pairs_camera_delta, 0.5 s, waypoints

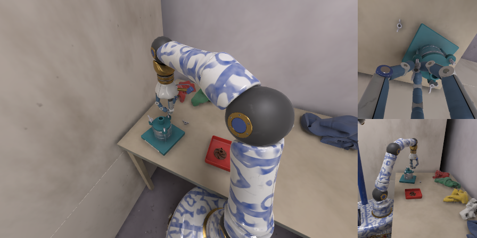R -45 -41 585, 1 67 74, -64 58 -51, 11, tips 0 -15 147, 9 5 146, -12 7 146. Base. Camera 553, 0 -68 -73

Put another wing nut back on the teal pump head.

position x=-1 y=+7 z=+5 rotation rx=-0.2 ry=-0.1 rz=+0.0 grip=-11 thumb thumb_x=+0 thumb_y=+8 thumb_z=-4 index index_x=-5 index_y=-5 index_z=-3 middle middle_x=+6 middle_y=-8 middle_z=-4 | base forward=+0 left=+0 turn_left=+0.0
